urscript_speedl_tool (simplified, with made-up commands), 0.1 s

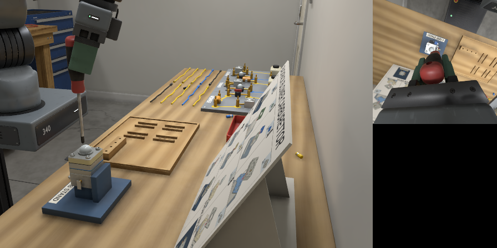R -186 131 638, -31 95 -7, -23 0 97, 32. Base. Camera 1221, 0 36 93, 100 -1 0

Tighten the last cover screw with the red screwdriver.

speedl(in_tool([0.004, 0.023, 0.001, 0.68, 0.03, -2.09]), a=5)
rq_move(255)
set_base([0.000, 0.000, 0.00])
